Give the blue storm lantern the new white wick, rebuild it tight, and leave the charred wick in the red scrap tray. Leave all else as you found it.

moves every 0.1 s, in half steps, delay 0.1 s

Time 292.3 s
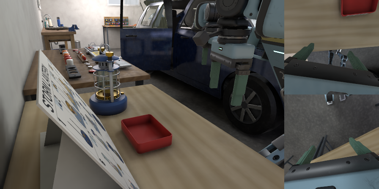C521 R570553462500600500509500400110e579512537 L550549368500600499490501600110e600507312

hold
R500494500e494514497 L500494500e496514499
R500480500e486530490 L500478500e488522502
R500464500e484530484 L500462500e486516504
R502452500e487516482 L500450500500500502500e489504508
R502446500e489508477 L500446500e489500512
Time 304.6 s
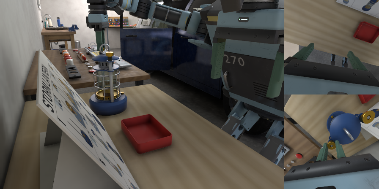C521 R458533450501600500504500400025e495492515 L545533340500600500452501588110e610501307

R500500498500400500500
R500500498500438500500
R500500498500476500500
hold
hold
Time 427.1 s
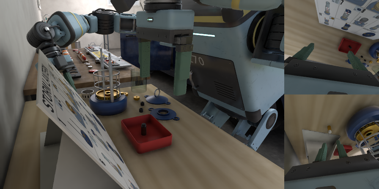C521 R436567411542586472557499582032e454509490 L507533342500600500452501588110e573501310

R498544498500520502500
R500522498500510502500
hold
hold
R509518495
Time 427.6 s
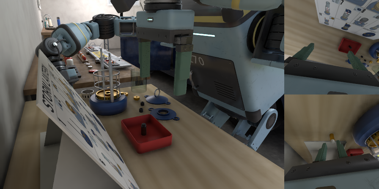C521 R436577410536587466570499571032e453513494 L507533342500600500452501588110e573501310

R519536489
R517546492
R507542495
R502526500
hold
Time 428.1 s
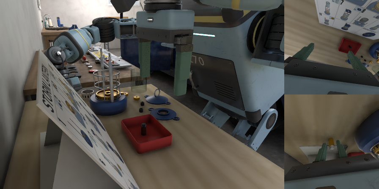C521 R438586409536587466570499571032e453517493 L507533342501600500452501588110e573501310

R500500500
R500500500500500500468
hold
hold
hold
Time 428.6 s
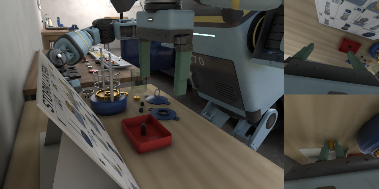C521 R438587409536587466570499572017e453517493 L507533342500600500452501588110e573501310

hold
hold
R500492498
R498482502
R489470520
R474464542
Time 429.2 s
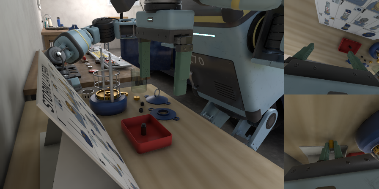C521 R438584410536587466570499572015e453517493 L507533342501600500452501588110e573501310

R459474566
R452494577
R462518562
R480534533
R493536511
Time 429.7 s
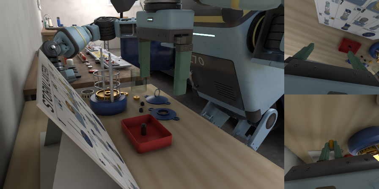C521 R428582425536586465570499571016e453515503 L507533342500600500452501588110e573501310

R498526502
R500514500
hold
hold
hold
R500502500500500500516
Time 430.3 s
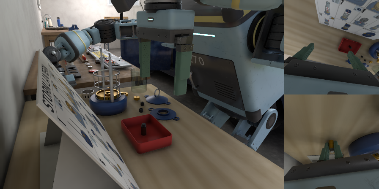C521 R428587426536587465570499571016e453518503 L507533342500600500452501588110e573501310

hold
hold
hold
R500498500505500505500
R498496500514500512500
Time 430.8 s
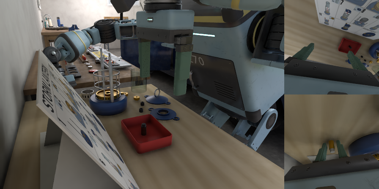C521 R428587426536587465570499571032e453518503 L507533342501600500452501588110e573501310

R498494500521500521500
R498494500524500525500
R496492503526500527500e501454476
R496492503528500528500e502454467
R496490503526500527500e503456465
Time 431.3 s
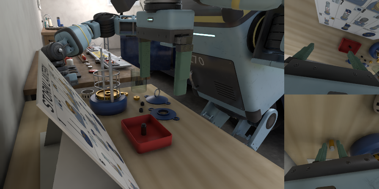C521 R427586426519596482570499571032e453510500 L507533342501600500452501588110e573501310

R498492502524500525500e506462471
R496490501517500518500
R500498502509500509500
hold
hold
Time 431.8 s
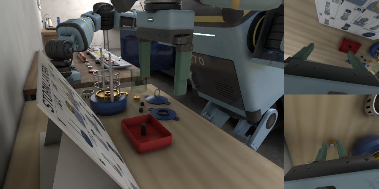C521 R427584427501600500570500571032e454502493 L507533342501600500452501588110e573501310

R500500500500500498469
hold
hold
hold
hold
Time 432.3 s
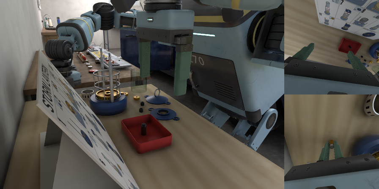C521 R427584427501600500570499571016e454502493 L507533342501600500452501588110e573501310

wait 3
R500490500
R500478500500498500500
R500464500500486500500
R500458500500474500500
R500452500500466500500
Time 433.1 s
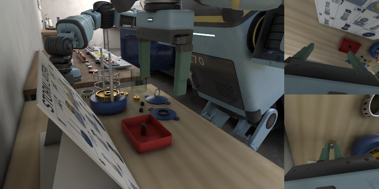C521 R427580427501600500567499574015e454500494 L507533342500600500452501588110e573501310

R502450500500464500500
R500448500500462500500
R500448500500462500500
R500450500502462500500
R500448500502462500500
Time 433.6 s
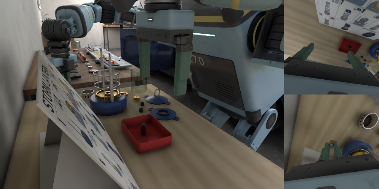C521 R427566427501600500539500592015e455495496 L507533342500600500452501588110e573501310

R500448500500462500500
R500448500500464500500
R500450500500464500500
R500450498500462500500
R500448500500462500500
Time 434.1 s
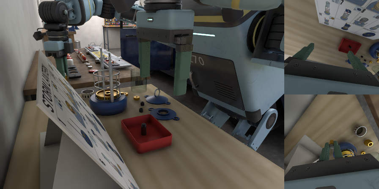C521 R427553427501600500505500600015e456490497 L507533342501600500452501588110e573501310

R502450500500462498500
R502450500500464498500
R500448500500464500500
R500448500500462500500
R500450500500462500500e509476493
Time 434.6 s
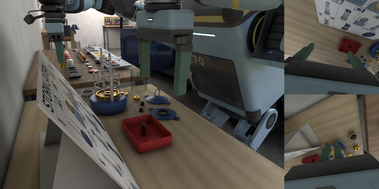C521 R427539427501600500470500595015e458486497 L507533342501600500452501588110e573501310

R500448500500462500500
R500448500500462500500
R500450500500462500500
R501456504500464500500
R500462512500464500500
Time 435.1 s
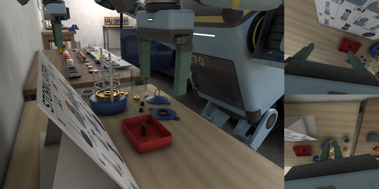C521 R427525427501600500438501579015e460481495 L507533342501600500452501588110e573501310

R499470524500462500500
R501482536500462500500
R502494542500462500500
R502502542502464500500
R501508536502468500500
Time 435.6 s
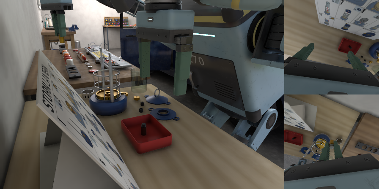C521 R427518434501600500415501553015e460480501 L507533342500600500452501588110e573501310

R501514522500474500500
R499516510500482500500
R500510502500490500500
hold
R500500500
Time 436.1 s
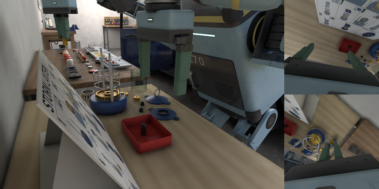C521 R427521439501600501406500534015e460482506 L507533342501600500452501588110e573501310

hold
B499501500
B493505500
B482512500
B469520501
B460526501
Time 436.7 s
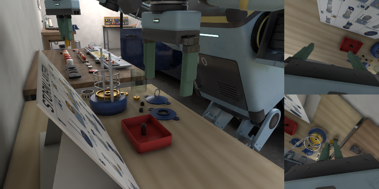C521 R432522439501600500406501534015e464482506 L512534342501600500452501588110e576501309

B455530501
B455530501
B459527501
B468521501
B480513501
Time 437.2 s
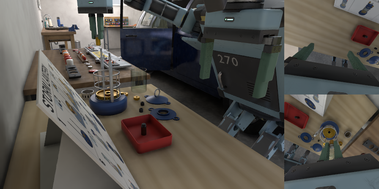C521 R461521436500600501406500533015e490482503 L541533339500600500452500587110e604501307

B493505500
hold
hold
hold
hold
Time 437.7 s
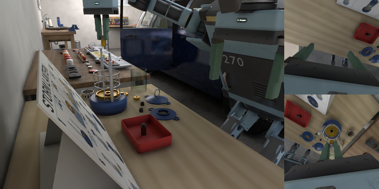C521 R463522435501600500406501533015e496482503 L544533338501600500452501587110e610501307

hold
hold
R498502500
R499512506
R499526510
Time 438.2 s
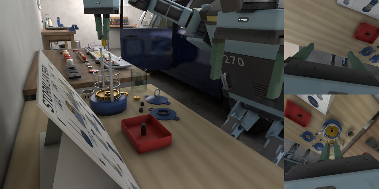C521 R464522435501600500406500533015e496482503 L544533338501600500452501587110e610501307

R499554508
R499580504
R498602500
R500610500
R500614500e489544508
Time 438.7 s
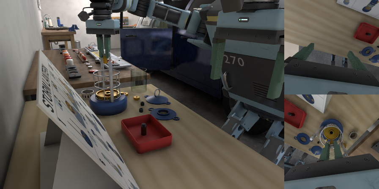C521 R464541437501600501406500533015e494490506 L544533338500600500452501587110e610501307

R500612500e490542503
R500596500e492540503
R500576500e494532499
R500542500
R500516500
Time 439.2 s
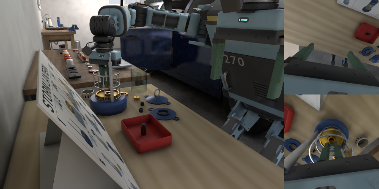C521 R464566437501600501406501534015e491500507 L544533338501600500452501587110e610501307

hold
R500500500
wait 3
R502502500
R502506500
R500510500
R500508500
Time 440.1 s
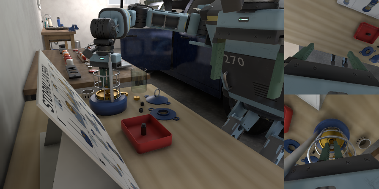C521 R464567437501600500406500534015e491502507 L544533338500600500451501587110e610501307

hold
hold
hold
R500508500
R500514500
R500518500
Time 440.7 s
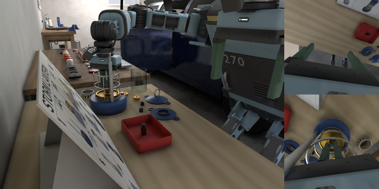C521 R464569437501600500406501534015e491502507 L544533338500600500452501587110e610501307

R500514500
R500510500
hold
hold
hold
R500502500500500500516
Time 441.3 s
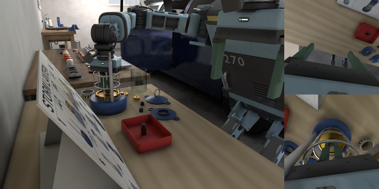C521 R464571437501600500406500534015e491503507 L544533339500600500452501587110e610501307

R500500500
hold
R500496500
R500486500
R500470500
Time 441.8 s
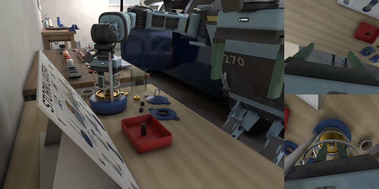C521 R464571437501600500406500534031e491503507 L544533338501600500451501587110e610501307

R500446500
R500426500
R500416500
R500410500500500498521e510454499
R500402500e512452496
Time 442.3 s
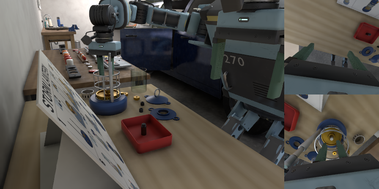C521 R464554437501600500406500533031e492497508 L544533338500600500451501587110e610501307

R500396502
R500398512
R498406529
R494436559
R490468588
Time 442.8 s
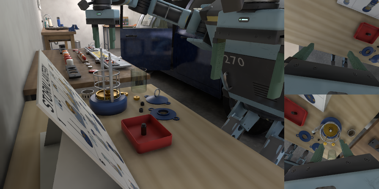C521 R464528441501600500406501533052e495486508 L544533338500600500451501587110e610501307

R488490605
R489498609e524508582
R491506606
R491518598
R492550574502500500500
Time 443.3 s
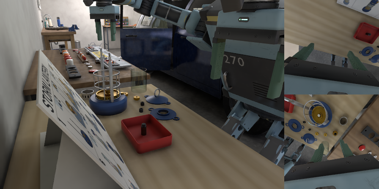C521 R461526469501600500406501533052e501488529 L544533338500600500452500587110e610501307

R494582545
R497602521
R499606506
R500606500e499528508
R500606500
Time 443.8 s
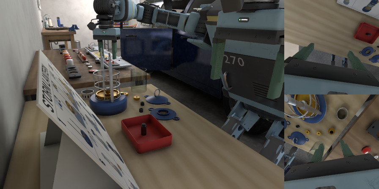C521 R460550477501600501406501533052e503499539 L544533338500600500451501587110e610501307

R500606500
R500604500
R500580500
R500554500
R500526500
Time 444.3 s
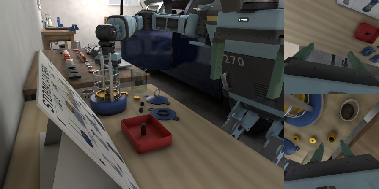C521 R460575477501600501406501534052e502507539 L544533338501600500452501587110e610501307

hold
hold
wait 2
R500512498
R500526498
R500540498
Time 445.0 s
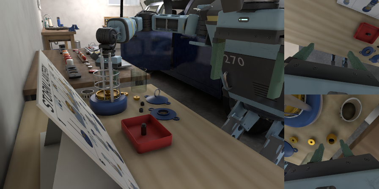C521 R460577477501600500406501534052e502508539 L544533338500600500452501587110e610501307

R500544500e495506493
R500536500
R500524500
R500512500
hold
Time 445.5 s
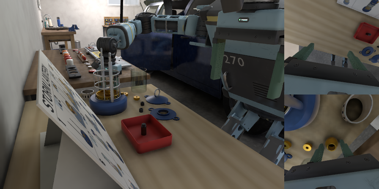C521 R460587477501600500406501534052e501510537 L544533338501600500451501587110e610501307

hold
R502500500500500500460
R502500500500500500460
R500500500500500500460
R500500500500500500490
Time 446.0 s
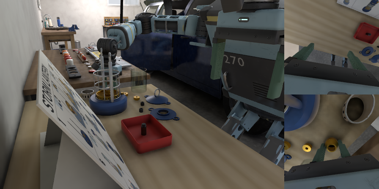C521 R460587477501600500406501534041e501510537 L544533338500600500452501587110e610501307

R500500500500498500490
R500500500500498500490
hold
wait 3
R500488500
R500472500
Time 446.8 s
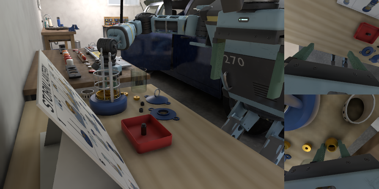C521 R460587477501600500406501533041e501510537 L544533338501600500452501587110e610501307

R500442500
R500414500500502500500
R500396500
R500392500
R500392498e504464497
